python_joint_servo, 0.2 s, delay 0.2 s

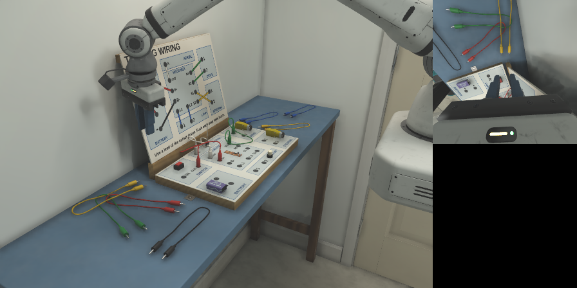R joints -27 54 68 -9 55 -46, 686 283 995, 9 -10 -99, 97 -20 11, 22. Torso joints 613. Base. Camera 91 908 1346, 48 -77 -43, -85 -53 0
arm.servo_j([-0.469, 0.951, 1.192, -0.164, 0.967, -0.801])
arm.gripper.move(0.022)
torso.move(0.613)
base.move(0.000, 0.000, 0.000)

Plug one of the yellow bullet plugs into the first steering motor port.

arm.servo_j([-0.522, 1.252, 0.784, -0.154, 1.200, -0.902])
